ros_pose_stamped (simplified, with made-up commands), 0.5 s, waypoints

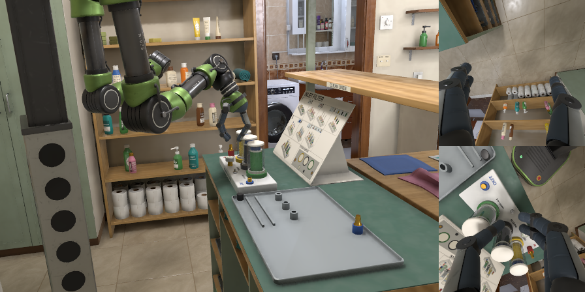R 446 -61 1033, -4 6 -100, -72 69 7, 22, tips 0 -21 146, 12 19 146, -12 19 146. L 344 461 1051, 17 10 -98, -78 62 -7, 126, tips 0 75 145, 12 -74 147, -12 -74 147. Base. Camera -161 -1171 1345, 43 86 -26, 89 -46 -5
right_pose: {position: {x: 0.4463, y: -0.0607, z: 1.0334}, orientation: {x: 0.394, y: -0.919, z: -0.033, w: 0.005}}
right_gripper: {position: 0.0225}
right_thumb: {thumb_x: 0.0000, thumb_y: -0.0205, thumb_z: 0.1457}
right_index: {index_x: 0.0115, index_y: 0.0190, index_z: 0.1462}
right_middle: {middle_x: -0.0115, middle_y: 0.0191, middle_z: 0.1462}
left_pose: {position: {x: 0.3442, y: 0.4615, z: 1.0507}, orientation: {x: -0.437, y: 0.894, z: 0.008, w: 0.097}}
left_gripper: {position: 0.1261}
left_thumb: {thumb_x: 0.0000, thumb_y: 0.0752, thumb_z: 0.1454}
left_index: {index_x: 0.0115, index_y: -0.0741, index_z: 0.1465}
left_middle: {middle_x: -0.0115, middle_y: -0.0741, middle_z: 0.1465}
base: {forward: 0.0000, left: 0.0000, turn_left: 0.000}

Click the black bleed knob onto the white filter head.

right_pose: {position: {x: 0.3955, y: -0.1830, z: 0.9466}, orientation: {x: 0.166, y: -0.985, z: -0.036, w: 0.005}}
right_gripper: {position: 0.0230}
right_thumb: {thumb_x: 0.0000, thumb_y: -0.0204, thumb_z: 0.1460}
left_pose: {position: {x: 0.3442, y: 0.4613, z: 1.0508}, orientation: {x: -0.437, y: 0.894, z: 0.009, w: 0.097}}
base: {forward: -0.0002, left: -0.0001, turn_left: 0.000}
